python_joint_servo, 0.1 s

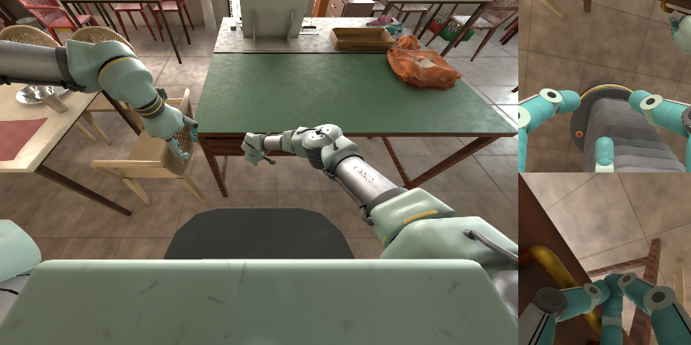R joints 69 -4 -118 50 -133 56 120, 616 20 681, 40 0 -92, -48 85 -21, 0, tips 0 -2 144, 8 3 147, 0 9 145. L joints 121 49 -126 123 -105 73 1, 441 228 985, 14 -9 -99, 67 -73 16, 50, tips 0 33 147, 28 -17 146, -29 -17 147. Torso joints 368. Base. Head 0 58. Camera 93 2 1388, 53 0 -85, 0 -100 0
right.servo_j([1.212, -0.068, -2.062, 0.879, -2.321, 0.974, 2.100])
right.gripper.move(0.000)
right.move_thumb(0.000, -0.002, 0.144)
right.move_index(0.008, 0.003, 0.147)
right.move_middle(0.000, 0.009, 0.145)
left.servo_j([2.117, 0.848, -2.208, 2.151, -1.840, 1.268, 0.025])
left.gripper.move(0.050)
left.move_thumb(0.000, 0.033, 0.147)
left.move_index(0.028, -0.017, 0.146)
left.move_middle(-0.029, -0.017, 0.147)
torso.move(0.368)
base.move(0.000, 0.000, 0.000)
head.move(-0.001, 1.012)

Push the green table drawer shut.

right.servo_j([1.197, -0.097, -2.040, 0.776, -2.266, 0.952, 2.006])
right.gripper.move(0.047)
right.move_thumb(0.000, 0.024, 0.124)
right.move_index(-0.031, -0.017, 0.110)
right.move_middle(0.029, -0.016, 0.112)
left.servo_j([2.116, 0.847, -2.208, 2.149, -1.839, 1.268, 0.023])
left.gripper.move(0.051)
left.move_index(0.029, -0.017, 0.146)
head.move(-0.003, 1.010)
